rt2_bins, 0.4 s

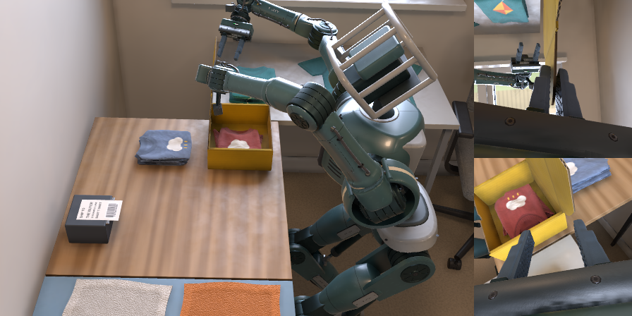R 419 -520 216, 29 76 -58, 94 -35 0, 50. L 462 -206 331, 12 -85 -51, 96 -2 26, 9. Base. Camera 432 1168 1220, -3 -75 -66, -100 1 3

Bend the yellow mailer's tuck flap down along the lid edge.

0 128 128 128 128 128 128 139 119 128 123 127 71 128 242 128 128 128
